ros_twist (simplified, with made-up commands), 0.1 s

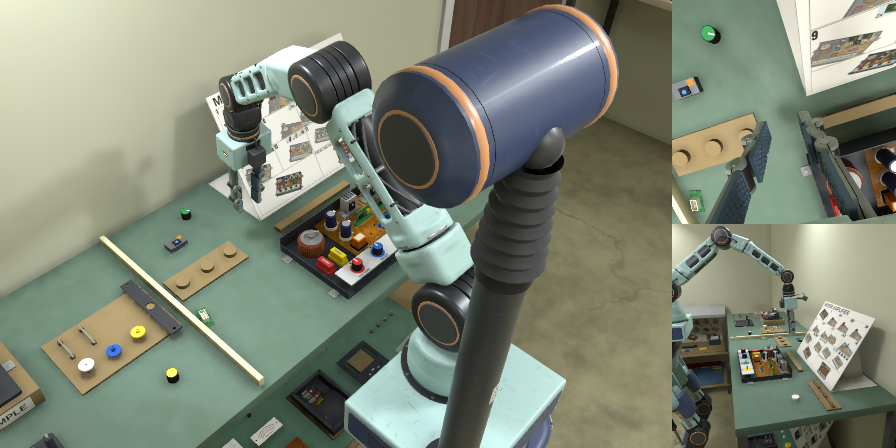R 624 -83 959, 9 -1 -100, -6 -100 1, 36. Base. Camera -273 573 1904, 51 -53 -68, -72 -70 1

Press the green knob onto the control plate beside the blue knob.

twist: {linear: {x: 0.209, y: 0.099, z: 0.001}, angular: {x: 0.00, y: -0.06, z: -0.78}}
gripper: {position: 0.036}
cmd_vel: {linear: {x: 0.000, y: 0.000}, angular: {z: 0.00}}
